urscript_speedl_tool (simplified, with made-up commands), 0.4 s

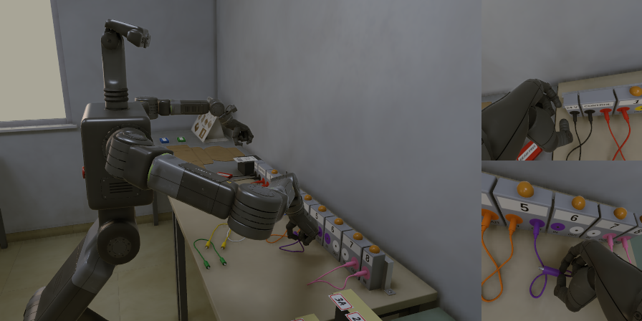R 181 594 1044, -25 94 24, 96 27 -4, 0, tips 17 38 106, 20 54 108, 7 45 63, -10 43 56, -22 41 51. L 20 459 1682, 20 95 -25, -78 0 -63, 12, tips 17 -28 107, 18 -66 107, 6 -44 74, -10 -40 66, -21 -39 60. Base. Camera 652, 0 30 95, 100 -1 0

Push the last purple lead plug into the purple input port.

right: speedl(in_tool([0.019, 0.019, 0.012, -0.17, 0.34, 1.17]), a=5)
right: rq_move(255)
right: set_thumb([0.000, -0.006, 0.003])
right: set_index([-0.002, 0.006, 0.005])
right: set_middle([0.000, -0.001, 0.004])
right: set_ring([0.000, -0.003, 0.003])
right: set_little([0.001, 0.000, 0.000])
left: speedl(in_tool([0.000, 0.000, 0.000, 0.00, 0.00, 0.00]), a=5)
left: rq_move(223)
left: set_thumb([0.000, 0.000, 0.000])
left: set_index([0.000, 0.000, 0.000])
left: set_middle([0.000, 0.000, 0.000])
left: set_ring([0.000, 0.000, 0.000])
left: set_little([0.000, 0.000, 0.000])
set_base([0.000, 0.000, 0.000])
